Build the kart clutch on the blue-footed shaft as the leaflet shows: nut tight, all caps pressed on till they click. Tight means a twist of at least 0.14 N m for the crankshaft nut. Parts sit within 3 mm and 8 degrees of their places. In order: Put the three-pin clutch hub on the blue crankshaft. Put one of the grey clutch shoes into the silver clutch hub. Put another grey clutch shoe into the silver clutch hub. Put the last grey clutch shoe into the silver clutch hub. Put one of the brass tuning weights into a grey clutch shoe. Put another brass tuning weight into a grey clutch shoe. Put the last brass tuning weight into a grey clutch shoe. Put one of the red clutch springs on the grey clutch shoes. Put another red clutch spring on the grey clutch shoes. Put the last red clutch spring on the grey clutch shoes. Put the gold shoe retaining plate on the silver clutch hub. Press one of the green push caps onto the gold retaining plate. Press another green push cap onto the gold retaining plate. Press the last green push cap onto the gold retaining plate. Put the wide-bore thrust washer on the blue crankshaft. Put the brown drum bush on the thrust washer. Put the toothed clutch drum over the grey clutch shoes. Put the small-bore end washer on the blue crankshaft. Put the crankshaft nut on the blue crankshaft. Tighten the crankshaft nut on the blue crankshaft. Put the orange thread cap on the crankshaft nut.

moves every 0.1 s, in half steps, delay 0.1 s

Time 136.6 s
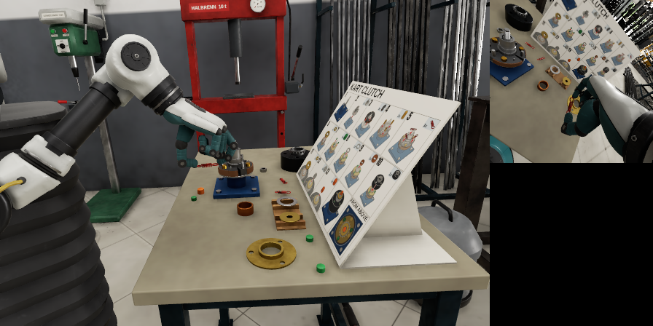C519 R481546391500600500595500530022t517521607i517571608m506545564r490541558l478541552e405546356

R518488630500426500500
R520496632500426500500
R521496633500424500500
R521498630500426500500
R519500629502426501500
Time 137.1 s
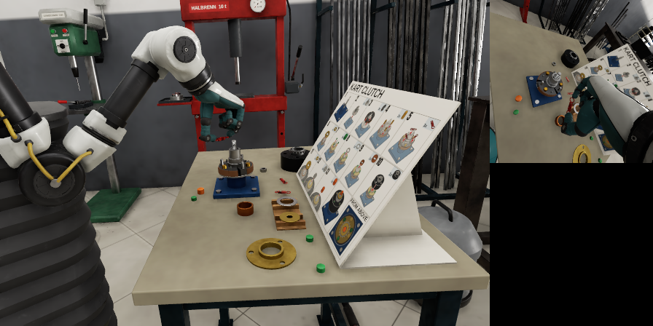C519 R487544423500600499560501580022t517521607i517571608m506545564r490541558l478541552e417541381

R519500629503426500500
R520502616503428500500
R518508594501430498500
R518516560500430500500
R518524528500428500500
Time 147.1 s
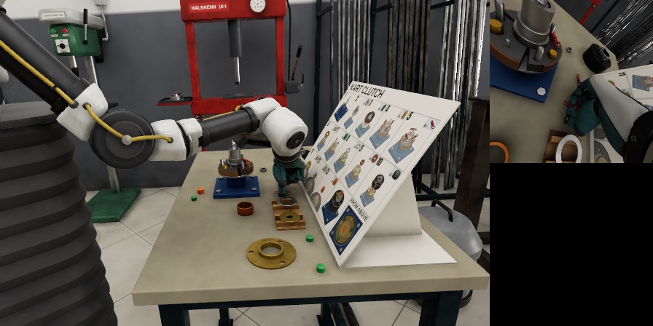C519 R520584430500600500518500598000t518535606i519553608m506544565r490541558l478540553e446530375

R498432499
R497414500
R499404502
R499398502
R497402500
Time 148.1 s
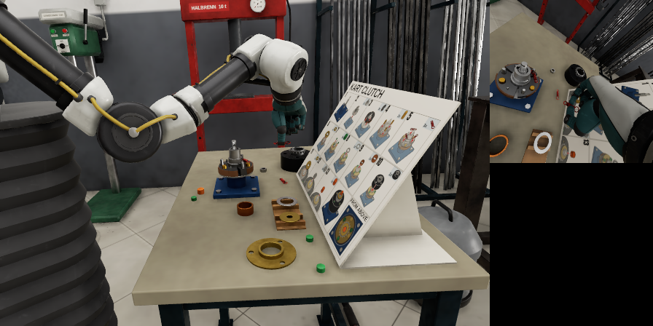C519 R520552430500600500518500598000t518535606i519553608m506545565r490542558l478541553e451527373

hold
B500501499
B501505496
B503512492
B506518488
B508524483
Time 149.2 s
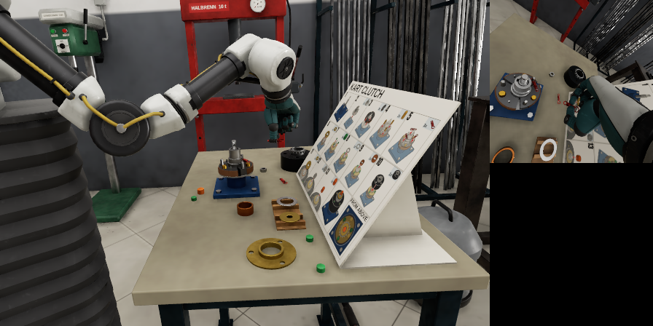C519 R516552435500600500528500596000t518535606i519553608m506545565r490542558l478541553e440527388

B517555461
B519560457
B520563455
B521566454
B523570451
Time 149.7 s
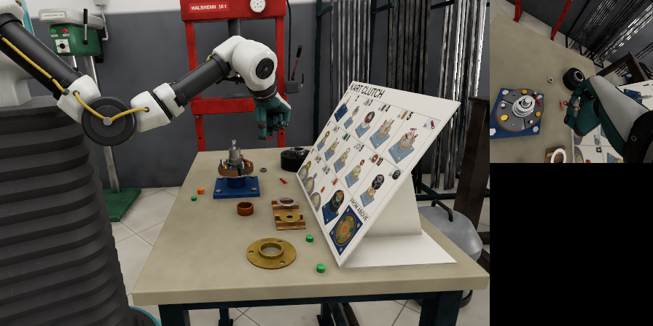C519 R511552443500600500542500591000t518535606i519553608m506545565r490542558l478541553e428527408

B524571449
B524573448
B523573449
B524575447
B524572448
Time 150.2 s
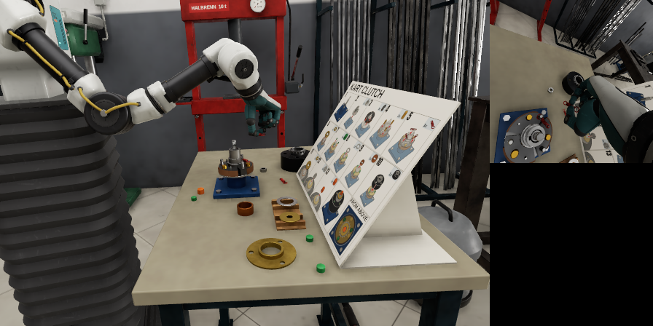C519 R506552453500600500558500582000t518535606i519553608m506545565r490542558l478541553e419527435

B524572449
B524572449
B523571450
B522567452
B521565454
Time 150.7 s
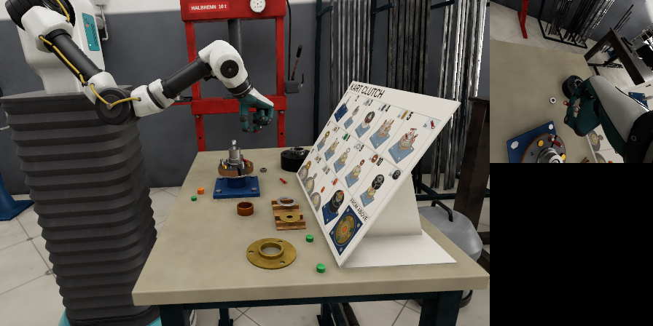C519 R504552466500600500573500568000t518535606i519553608m506545565r490542558l478541553e414527462

B520561457
B518558459
B517554461
B515550465
B514545469
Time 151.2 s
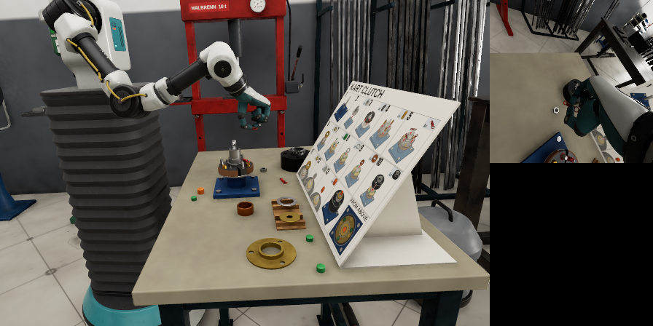C519 R504552475500600500582500557000t518535606i519553608m506545565r490542558l478541553e414527484

B512539473
B510533476
B508528480
B507522484
B505516489
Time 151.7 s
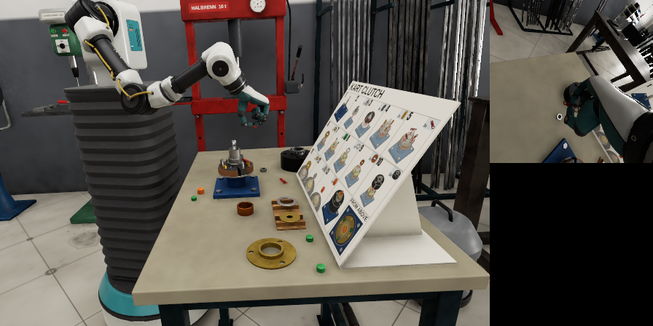C519 R504552480500600500586500551000t518535606i519553608m506545565r490542558l478541553e415527496

B503510493
hold
hold
hold
R479512498500494500500
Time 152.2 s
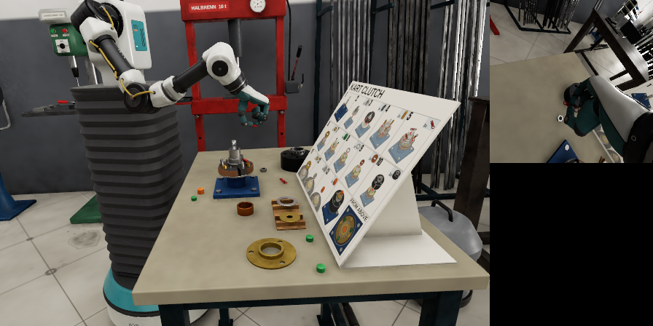C519 R504552481500600500587500549000t518535606i519553608m506545565r490542558l478541553e416527498

R458528494500486500500
R431548486500478500500
R416556479500474500500
R401566474500472500500
R399568474500470500500
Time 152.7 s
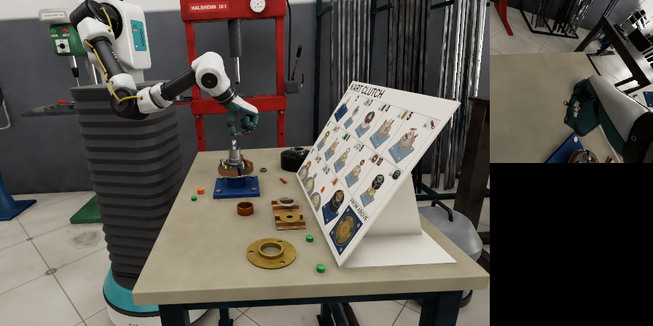C519 R491562477500600500579500561000t518535606i519553608m506545565r490542558l478541553e401531490

R403566476500472500500
R415560480500474500500
R435552484500480500500
R454546490500486500500
R475542495502492501500
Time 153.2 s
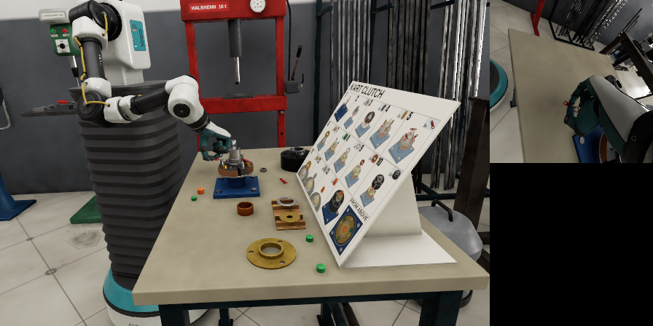C519 R470578472500600500564500577000t518535606i519553608m506545565r490542558l478541553e384532483

R490538499t500503500i500495497r499501499
R499530504
R500520503
R499510502
R499502502498500499500
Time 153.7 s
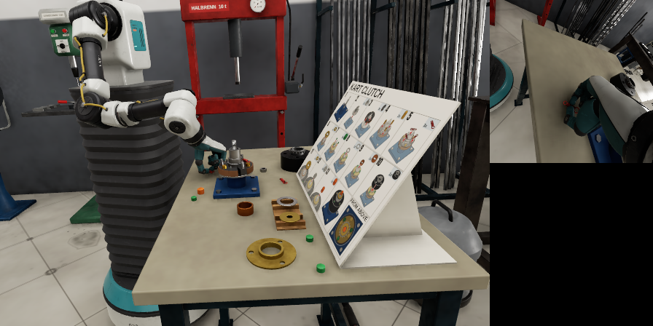C519 R469585471499600501563500578000t518535607i519553608m506545565r490542557l478541553e385533484

hold
R500496503
hold
hold
hold
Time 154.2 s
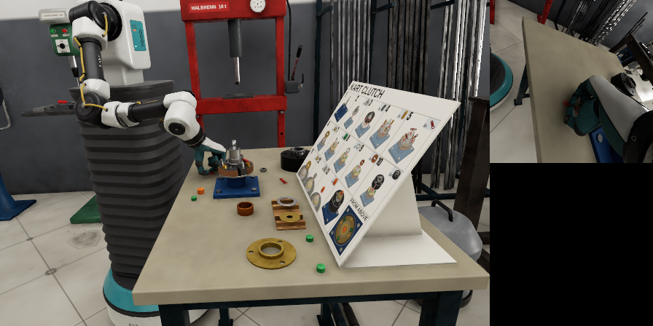C519 R469585471500600500563500578000t518535607i519553608m506545565r490542557l478541553e384533484

R502498501
hold
hold
hold
Rt500503499i500497498
Rt500501500i500499500
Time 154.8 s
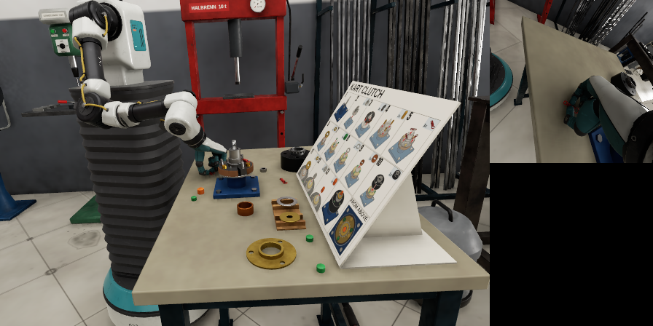C519 R469585471500600500563500578000t518535607i519553608m506545565r490542557l478541553e385533485

Rt500499500i500501500
Rt500496501i500503500
Rt500494501i499505500
Rt499484500i498519499m500498503r500498503l500500502
Rt498482501i497523500m500498504r501498504
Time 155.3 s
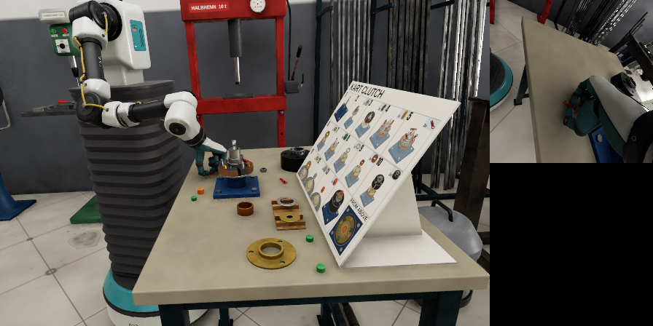C519 R469585471500600500563500578006t518530608i518558608m506544565r490542558l478541553e385533485

Rt498488500m500499507r501497504l501499505
Rt498495500m500501506r500500505
Rt498499500m500501505l500499504
R499494502r500501503
R499478502
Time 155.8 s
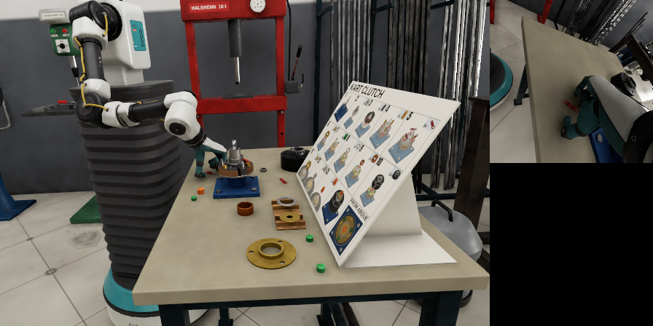C519 R469585471500600500563500578031t515515608i516579608m506543574r490540565l478539559e385533485

R499460502500502500500t501500500r500500501l501500501
R500454503500516500500
R499462502500532500500
R499474502500552500500
R499484502500564500500
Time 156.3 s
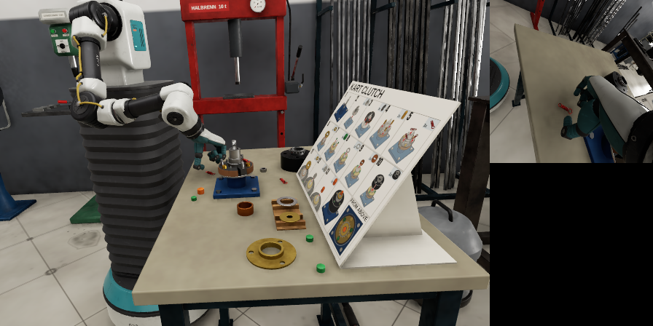C519 R469578471500600500573500569031t515515608i516579608m506543574r490540566l479539560e378532482

R499490502500570500500
R499490502500570500500
R499490502500570500500
R500490503498570499500
R500492503498570499500
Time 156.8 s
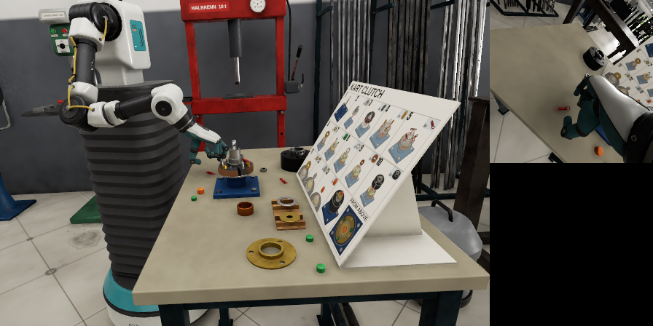C519 R468576471500600501598500518031t516515608i516579608m506543574r490540566l479539560e369537489

R500490503500572500500
R499492502499572502500
R499492502499572502500
R500492503499568502500
R502494501499562502500
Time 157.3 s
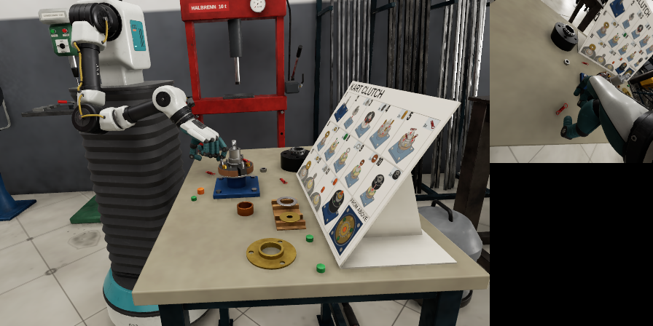C519 R468574471501600500592500460031t516515608i516579608m506543574r490540566l479539560e372543506

R502506501499544502500
R500518503499526502500
R500516503
hold
hold
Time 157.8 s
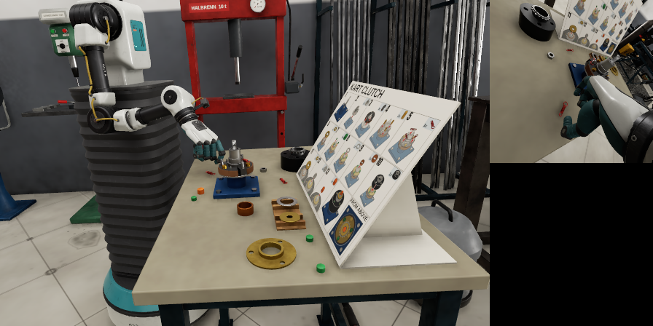C519 R468576471500600500578500437031t516515608i516579608m506543574r490540566l479539560e376545514

hold
R499512502500508500500
R499526502500514500500
R499534502500514500500
R499530502500510500500
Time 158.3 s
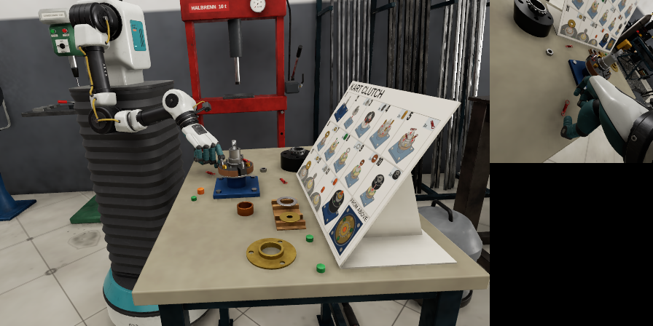C519 R468581471500600500573500432031t516515608i516579608m506543574r490540566l479539560e376545516

R499528502
R499526502
R500516500
hold
R500500503
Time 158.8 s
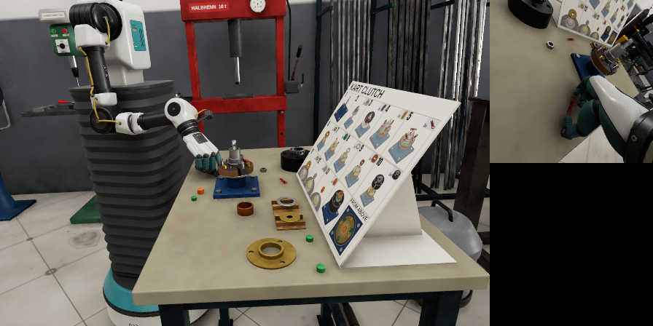C519 R468586471500600500572500431031t516515607i516579608m506543574r490540566l479539560e376545517

hold
Ri500500501
Rt501504499i501495500
R502496501
Rt501504499
Rt501504500i501495500
Ri500495500
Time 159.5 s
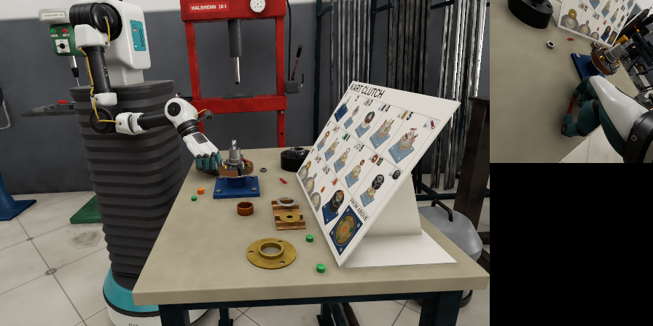C519 R468586471500600500572500431024t516519606i517574608m506543574r490540566l479539560e376545517

Rt500501500i500495500
Ri500499499l500500499
Rt500502499i501498499m500500497r500500497l500500497
Ri500499499
Rt500504499i500496499m500500497r500500497l501500497
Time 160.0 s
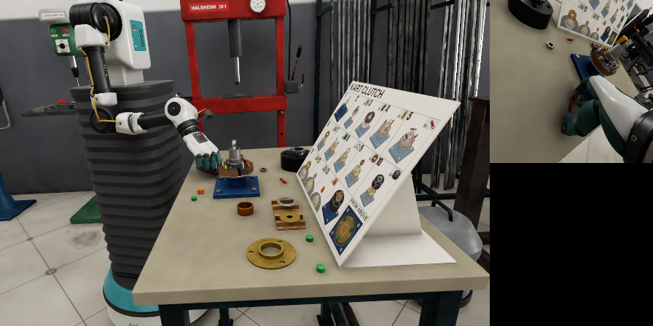C519 R468585471500600500572500431021t517521606i517571607m506544572r490540564l479539557e376545517

Rm500500497r500500497l501500498
R499496502m500500497l500500498
R499486502m500500497r500500497l500500498
R499472502
R498456499500502500500m500500497r500501498l500501498
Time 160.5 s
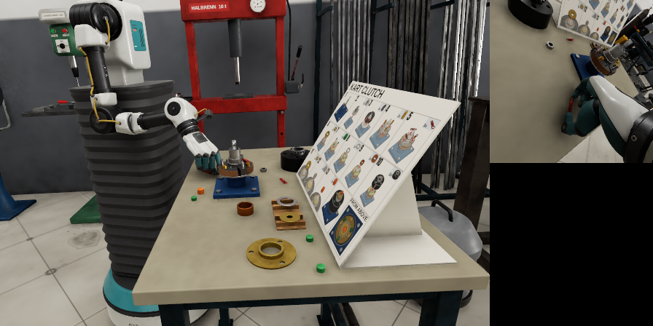C519 R468584471500600500572500431020t517522607i517571607m506544568r490540560l479540554e376545516

R494444495500508500500
R477444481500524500500
R463450466499542502500m500501499r499501499l500501499
R464454449499558502500
R484448439500564500500
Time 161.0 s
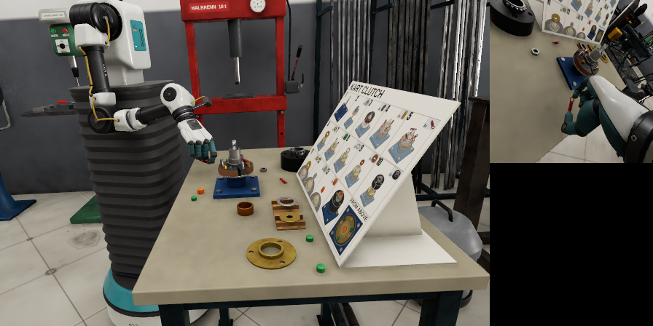C519 R463573466500600500558500418021t517522607i517571608m506544565r490541558l478541553e376545512

R510440430500568500500
R531436426499570502500
R545438428499570502500
R554444436499570502500
R566456453499568502500
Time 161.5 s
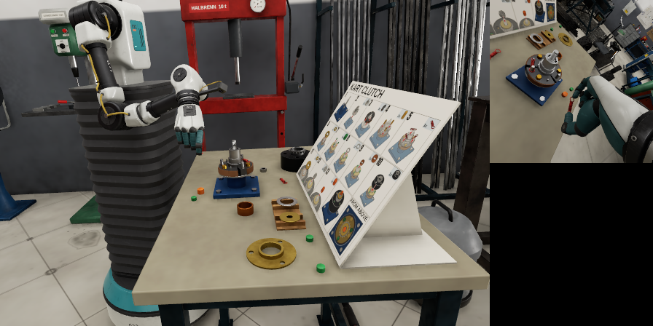C519 R467560449501600500505500400021t517522607i517571608m506545565r490542558l478541552e399538503

R572472474499562502500
R565494492499548502500
R548510499500534500500
R524528502500518500500
R507534501
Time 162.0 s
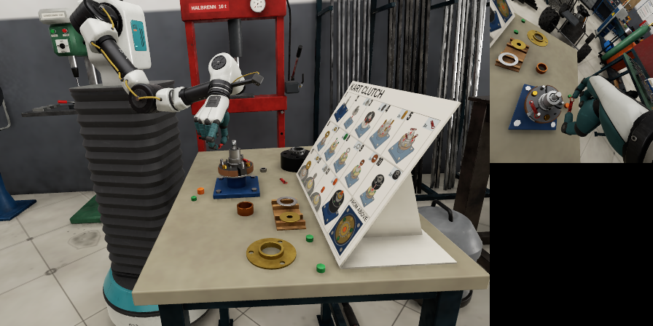C519 R482558444500600501463500407021t517522607i517571608m506545565r490542558l478541552e421526503

R499526502
hold
hold
R499496504498500499500
hold
